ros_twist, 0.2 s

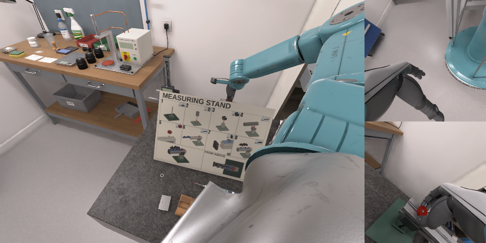R 338 -668 1007, 0 0 -100, 35 -94 0, 23, tips 13 27 124, 21 66 125, 4 65 125. L 9 325 582, -47 0 -88, -88 0 47, 96, tips 15 12 123, 21 -106 124, 4 -106 125. Base. Head -48 45. Camera 90 -60 1477, 47 -53 -71, -74 -67 0

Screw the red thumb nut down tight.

right_twist: {linear: {x: 0.004, y: -0.004, z: 0.005}, angular: {x: 0.01, y: 0.00, z: -1.58}}
right_gripper: {position: 0.008}
right_thumb: {thumb_x: 0.003, thumb_y: -0.012, thumb_z: 0.003}
right_index: {index_x: -0.001, index_y: 0.008, index_z: 0.004}
right_middle: {middle_x: -0.003, middle_y: 0.006, middle_z: 0.000}
left_twist: {linear: {x: 0.000, y: 0.000, z: 0.000}, angular: {x: 0.00, y: 0.00, z: 0.00}}
left_gripper: {position: 0.096}
left_thumb: {thumb_x: 0.000, thumb_y: 0.000, thumb_z: 0.000}
left_index: {index_x: 0.000, index_y: 0.000, index_z: 0.000}
left_middle: {middle_x: 0.000, middle_y: 0.000, middle_z: 0.000}
cmd_vel: {linear: {x: 0.000, y: 0.000}, angular: {z: 0.00}}
head: {pan: 0.00, tilt: 0.00}
